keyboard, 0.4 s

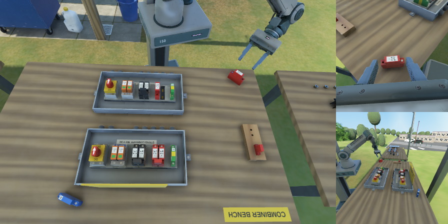R 371 507 508, -53 67 -53, -71 0 71, 60. Base. Camera 606, 4 89 45, 100 -5 0

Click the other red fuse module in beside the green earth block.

> d4 f2
